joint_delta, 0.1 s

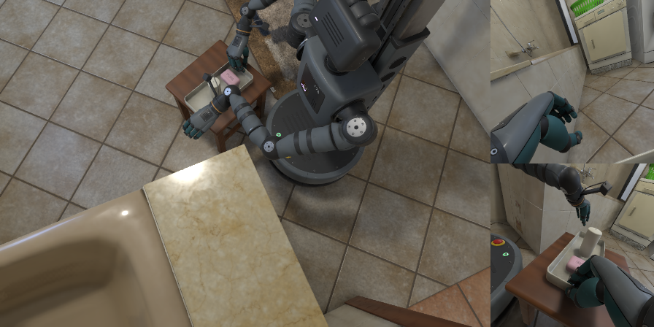R joints 95 124 -132 110 134 -44 -69, 202 -336 345, -6 37 -93, 90 43 11, 0, tips 15 41 124, 20 53 126, 2 52 125, -13 51 121, -27 49 109. L joints 59 -15 -90 68 0 -90 115, 500 -157 388, 43 -16 -89, -85 -40 -34, 25, tips 15 -27 125, 21 -67 125, 4 -67 125, -13 -67 122, -28 -69 109. Torso joints 242. Camera 508 395 1576, -11 -27 -96, -92 40 0

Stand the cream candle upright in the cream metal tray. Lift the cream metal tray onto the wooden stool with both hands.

R496516508485506474487501t507538477i499479490m502492496r501497499l497499500 L500500500500500500500499t500499500i500500500m500500500r500500500l500500500
